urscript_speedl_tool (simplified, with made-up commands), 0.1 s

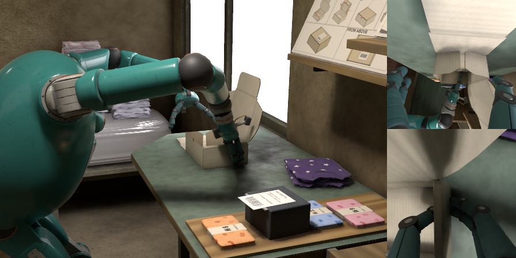R 137 543 1546, 27 94 19, 32 10 -94, 3, tips 0 -18 143, 12 2 144, -12 2 145. L 1 484 1779, 24 63 -74, 95 0 30, 126, tips 0 86 139, 12 -86 139, -12 -84 141. Base. Camera 571, 0 27 96, 100 0 0

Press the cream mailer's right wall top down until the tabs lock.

right: speedl(in_tool([0.000, 0.000, 0.000, 0.00, 0.00, 0.00]), a=5)
right: rq_move(255)
right: set_thumb([0.000, 0.000, 0.000])
right: set_index([0.000, 0.000, 0.000])
right: set_middle([0.000, 0.000, 0.000])
left: speedl(in_tool([-0.080, -0.059, -0.046, -0.02, 0.30, -0.05]), a=5)
left: rq_move(0)
left: set_thumb([0.000, -0.019, 0.003])
left: set_index([0.000, 0.028, 0.003])
left: set_middle([0.000, 0.000, 0.000])
set_base([0.000, 0.000, 0.00])
